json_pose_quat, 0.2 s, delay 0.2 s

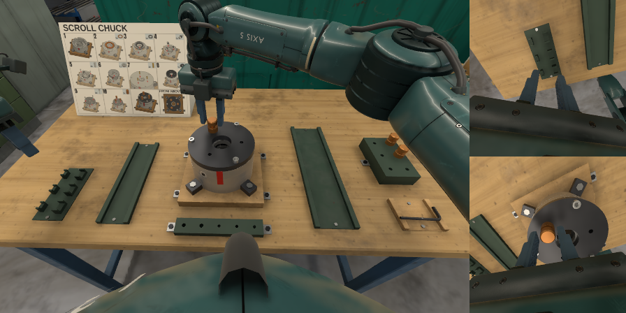R 520 69 1021, -1 -1 -100, -19 -98 1, 32. L 409 443 1027, 1 0 -100, -49 -87 -1, 29. Base. Head 2 47. Camera 109 2 1331, 68 2 -73, 3 -100 0
{"right": {"position": [0.520, 0.069, 1.021], "rotation": [0.003, 0.995, -0.097, -0.003], "gripper": 0.032}, "left": {"position": [0.409, 0.443, 1.027], "rotation": [0.003, -0.967, 0.254, -0.006], "gripper": 0.029}, "base": [0.000, 0.000, 0.000], "head": [0.028, 0.820]}

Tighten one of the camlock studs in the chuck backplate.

{"right": {"rotation": [0.003, 0.987, -0.162, -0.003], "gripper": 0.013}}
